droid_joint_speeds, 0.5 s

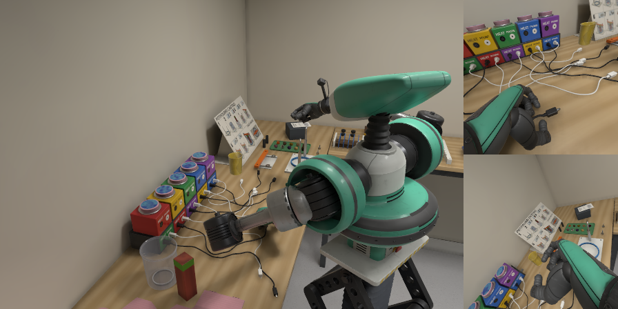R joints 61 78 -48 120 59 -49 115, 552 -243 361, 51 72 -47, 76 -63 -16, 16, tips 17 25 107, 17 69 108, 7 44 74, -10 40 66, -21 39 60. L joints 57 37 -98 116 6 -76 133, 412 15 11, 21 -41 -89, -89 -46 0, 15, tips 17 -25 106, 17 -68 108, 7 -44 74, -10 -40 66, -21 -39 59. Torso joints 345. Base. Camera -451 842 895, 72 -54 -43, -62 -79 -4

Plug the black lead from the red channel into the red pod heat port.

[0.00, 0.00, 0.00, 0.00, 0.00, 0.00, 0.00, 0.83, 0.000, 0.000, 0.000, 0.000, 0.000, 0.000, 0.000, 0.000, 0.000, 0.000, 0.000, 0.000, 0.000, 0.000, 0.000, -0.04, -0.06, 0.00, -0.09, -0.04, 0.00, 0.04, 0.92, 0.000, -0.011, 0.000, 0.001, 0.011, -0.001, 0.000, 0.000, 0.000, 0.000, 0.000, 0.000, 0.000, 0.000, 0.000, 0.000, 0.000, 0.000, 0.000]
